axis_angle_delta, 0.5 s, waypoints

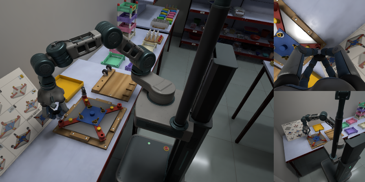R 498 314 110, 0 0 -100, 100 -1 0, 21, tips 0 -20 156, 20 0 156, 0 20 156, -21 0 156. Base. Camera 24 777 754, 17 -75 -63, -95 -29 9

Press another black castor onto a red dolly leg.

position: -0.2 0.0 -0.4; rotation: 0.86 -0.50 -0.09 0.2; gripper: 0.6; thumb: 0.0 3.1 -2.1; index: -4.5 0.0 -3.8; middle: 0.0 -4.6 -3.9; ring: 4.6 0.0 -3.8
base: 0.0 0.0 0.0
